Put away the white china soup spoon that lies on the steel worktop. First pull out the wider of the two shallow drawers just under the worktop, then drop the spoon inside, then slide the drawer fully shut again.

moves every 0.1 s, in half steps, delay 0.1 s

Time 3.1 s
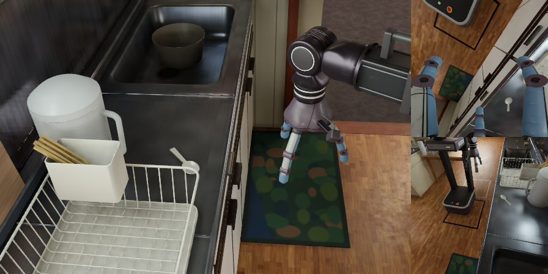C539 R541668439500600500401500515142t500418647i571541647m429541647e560606423

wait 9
R501500504
R497500521501500504500t500505500i496498500m504498500
R492500546502500512500
R485498578503500521500t500504500i496498500m504498500
R480496609505500527500t500503500i497498500m503498500
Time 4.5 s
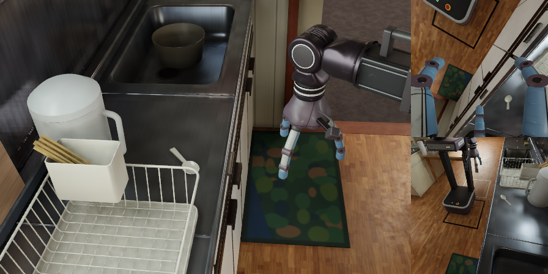C539 R540668442497600501401497515138t500423647i567539647m433539647e561606424

R476492629504500533500t500503500i497498500m503498500
R476490639506500535500t500503500i497498500m503498500
R475486640506500535500t500499500i499500500m501500500
R476482641506500535500t500507502i490494502m510494502
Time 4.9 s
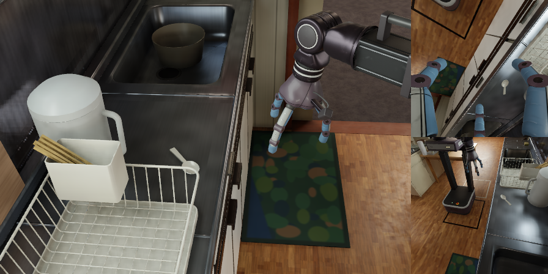C539 R536666461481598502403481515130t500427647i563536647m437536647e564606438

R476480641506500535500t500501500i500500499m500500499
R474476643507500536500t500505501i494496501m506496501
R475472640507502536500t500498499i504502499m496502499
R474470636506502535500
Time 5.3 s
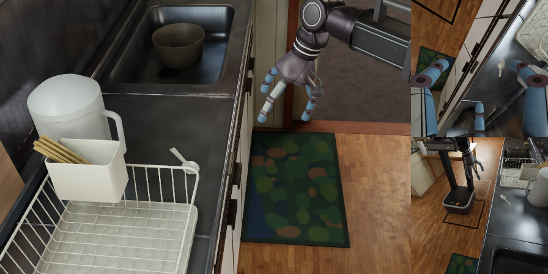C539 R532663482464593505408463514120t500430648i558534648m442534648e568606456

R479472618505502530500
R484476595505500525500t500499499
R489484562503500516500
R494490534
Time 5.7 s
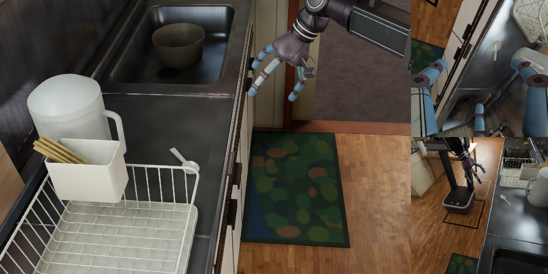C539 R528659499450586507415449513127t500428647i562536647m438536647e571606472

hold
hold
hold
hold
hold
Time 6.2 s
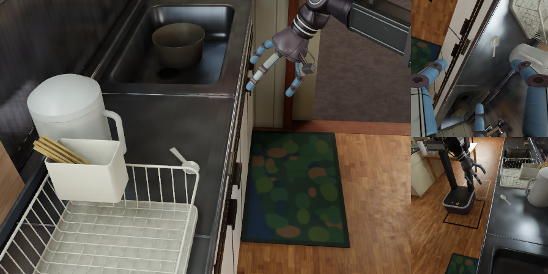C539 R527658502448585508416447513127t500428646i562536647m438536647e572606475

R501504502
R501512502e500512500
R501522502e500522500
R500532500e500532500
R500544500e500544500
R500554500e499552498
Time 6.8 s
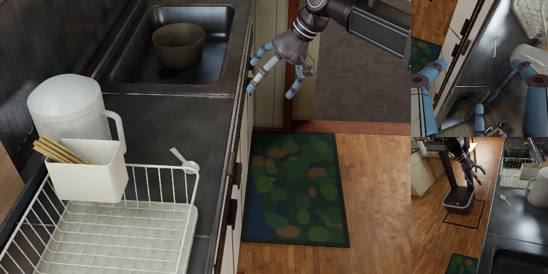C539 R528661502448585508416447513127t500428646i562536647m438536647e572608476

R501564502e497560500
R501574502e494562502
R501576502e494564502
R500576500e496564501
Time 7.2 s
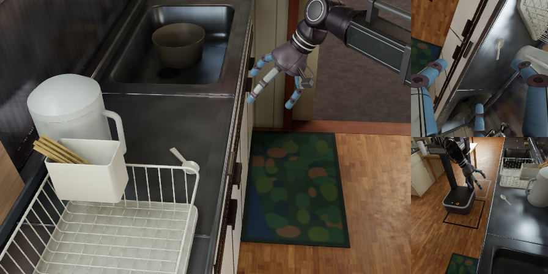C539 R528669502448585508416448513127t500428646i562536647m438536647e572617475

R500576500e496564501
R500576500e496564501
R500574500e497564500
R500574503e498564501
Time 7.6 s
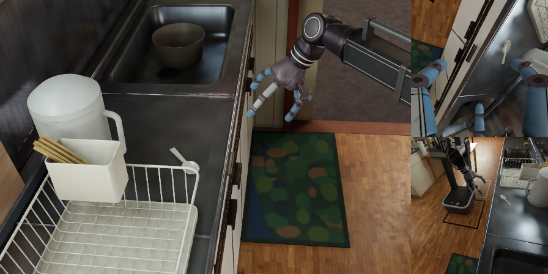C539 R528679502449586508415449513127t500428646i562536647m438536647e571627476

R501574502e498564501
R501574502e498564501
R500574500e500564500
R500574500e499564498
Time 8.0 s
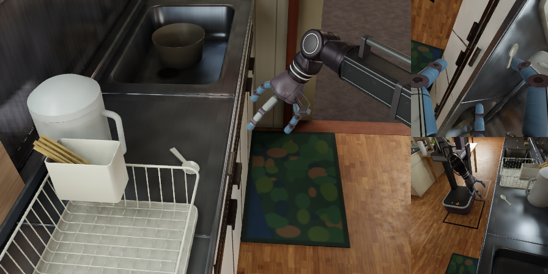C539 R528689502449586508415449513127t500428646i562536647m438536647e571637476

R500574500e497564500
R500576500e497564500
R501576502e498564501
R501576502e498564501
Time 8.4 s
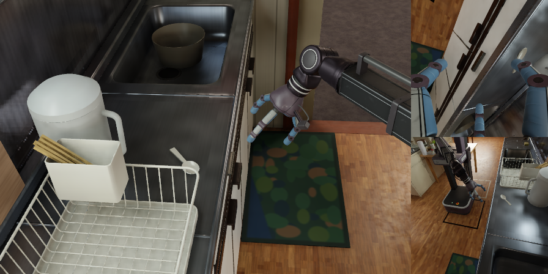C539 R528699502449586508415449513127t500428646i562536647m438536647e571647476

R501574502e500564500
R501574502e500564500
R500572500e500564500
R500574500e500564500
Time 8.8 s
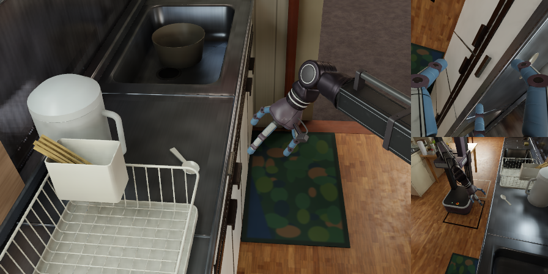C539 R528710502449586508415449513127t500428646i562536647m438536647e571657476

R500574500e500564500
R500574500e500564500
R500574500e498564501
R501574502e500564500
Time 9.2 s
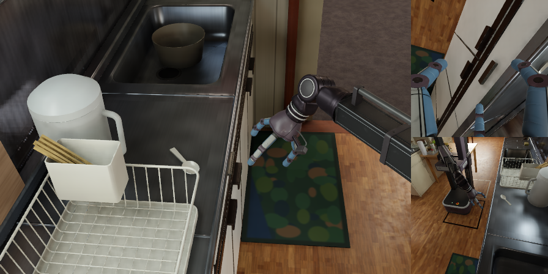C539 R528719502449586508415449513127t500428646i562536647m438536647e571667476

R501572502e500564500
R501572502e500564500
R500568500e502564499
R500562500e506564498
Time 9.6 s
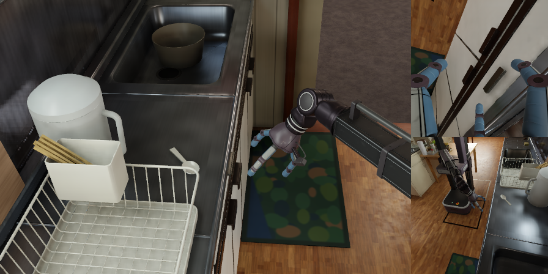C539 R528729502449586508415449513127t500428646i562536647m438536647e572677476

R500552500e504554499
R501538502e504540499
R501524502e502524499
hold
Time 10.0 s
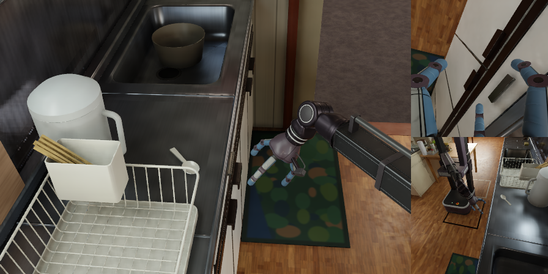C539 R527738502448585508416447513127t500428646i562536647m438536647e572686475

hold
hold
hold
R482502513
R465502524500500497500
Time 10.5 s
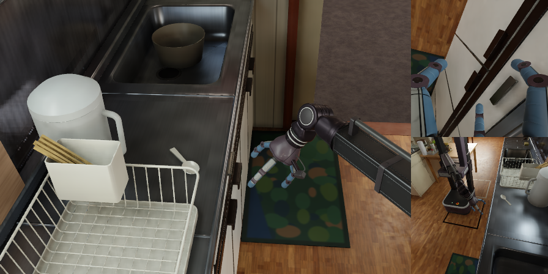C539 R528739502448585508416447513127t500428646i562536647m438536647e572687475

R443504538
R431504543500500497500
R432504537
R440502528
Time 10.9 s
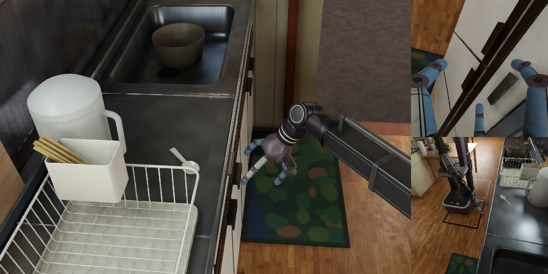C539 R521740506449586508415448513127t500428646i562536647m438536647e566687480

R455502518
R468500512
R481500506
hold
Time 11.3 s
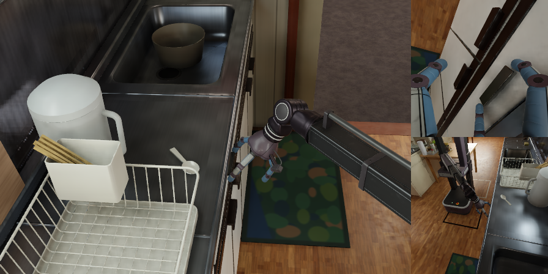C539 R513740510449586508415448513127t500428646i562536647m438536647e558687484

R496500501
Ri500502499m499502499
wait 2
Rt500507500i495499500m504499500
R496500501t500513500i490496500m509496500
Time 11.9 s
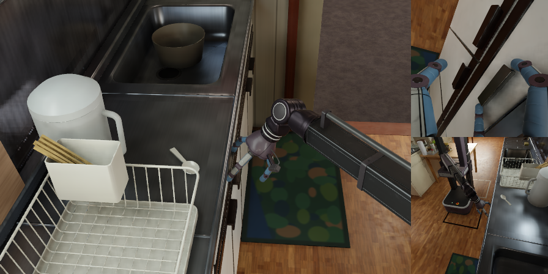C539 R512740510449586508415448513127t500428646i562534646m438534647e557687484

R494500502499500498500i489495500m511495500
R496500501t500507500i499500500m505498500
R497500503t500494501i496499501
R496502501t500497501i490496501m508497501
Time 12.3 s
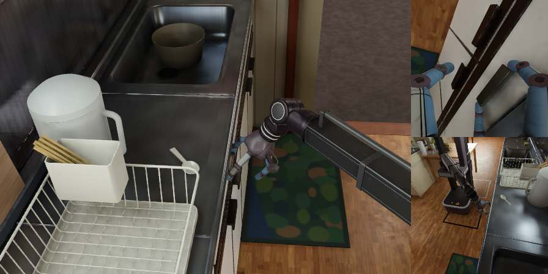C539 R511740510449586508415449513110t500440647i558531646m444531646e556687484

Rt500505501i482492501m515492501
Rt500511501i479490501m520490501
Rm519492500
Ri480493500m519493500
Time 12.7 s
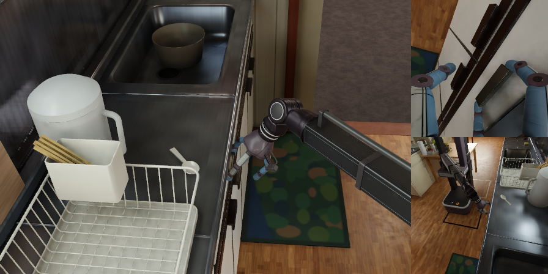C539 R511740510449586508415449513103t500444648i556527647m445527647e556687485

R501502502
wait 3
R510502499
R520502499
R536502496
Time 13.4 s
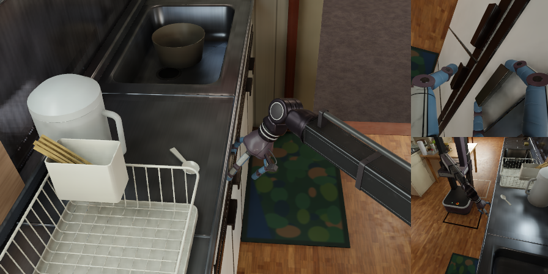C539 R511740510449586508415449513101t500447648i555527647m445527647e556687484

R553502494
R570502490
R585502488
R596502486
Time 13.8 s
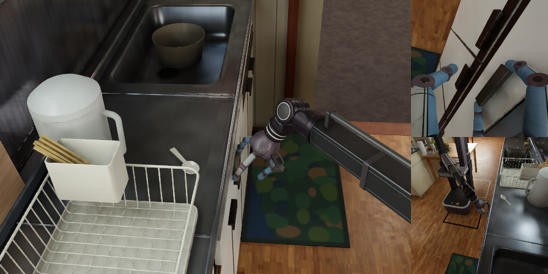C539 R516740509449586508415449513102t500447648i555527647m445527647e561687483

R608502484
R615502484
R622502483
R623502481
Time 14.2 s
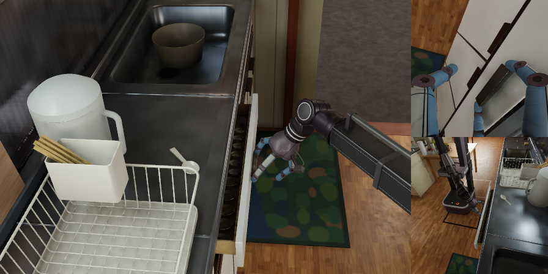C539 R530740507449586508415449513101t500447648i555527647m446528647e574687480

R623502481
R623502481
R619502483
R612502483
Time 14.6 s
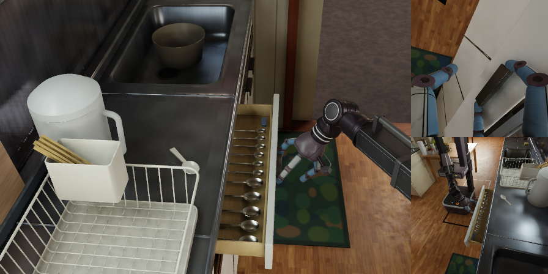C539 R548740504449586508415449513101t500447648i556527647m446528647e589687477

R605502484
R593502486
R580502489
R564502492
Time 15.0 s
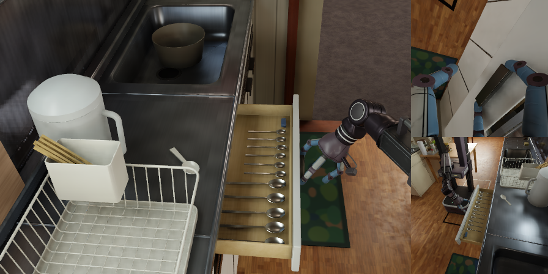C539 R563740502449586508415449513101t500447648i556527647m446527647e603687473

R547502494
R531502497
hold
hold
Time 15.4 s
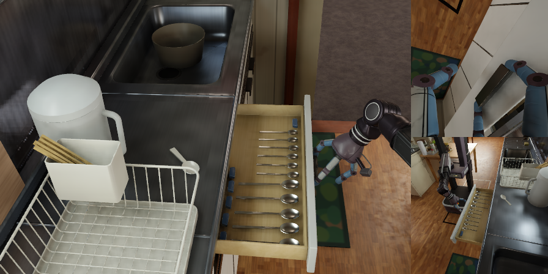C539 R571740501449586508415449513101t500447648i556527647m446527647e609687472

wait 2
R506502500i481493500
R507502499t500496500i487496501m512497501
R510502499t500489499i497502501m502503501
R513502500t500485498i505506500m495507500
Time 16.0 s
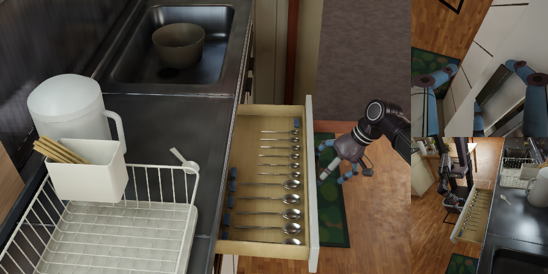C539 R572740501450586508415449513102t500446648i556527647m445527647e610687472

R517502499t500488499i505507500m494507500
R517500499i504506499m494506499
R516500497t500498500i502503500m497502500
R513500497i500501500
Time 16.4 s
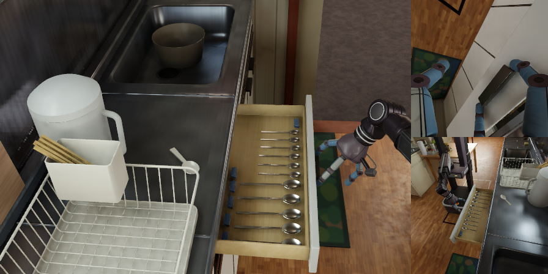C539 R574740500450586508415449513123t500430647i561535647m440535647e612687472

Rm501499500
R507500499
hold
hold
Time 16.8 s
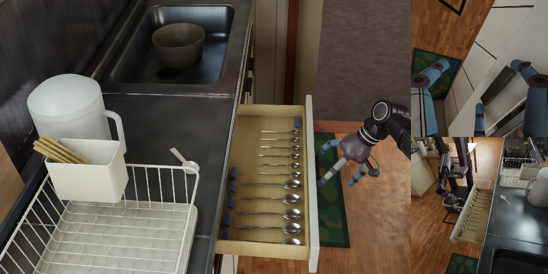C539 R576740500450586508415449513124t500430647i561536647m440535647e613687471

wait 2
R500498500
R500490500e500488500
R500476500e500474500
R500458500e500460500
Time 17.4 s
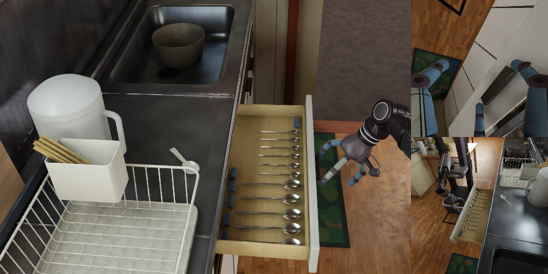C539 R576740500450586508415449513124t500430647i561536647m440535647e613687471

R500440500e503446500
R498426501e507438499
R500422503e507436499
R501422502e507436499
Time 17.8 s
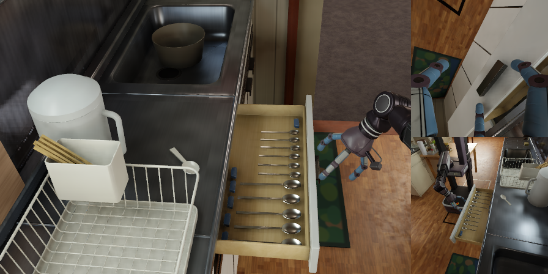C539 R576732500449586508415449513124t500430647i561536647m440535647e614680471

R501426502e504436499
R500426500e502436499
R500426500e502436499
R500428500e500436500
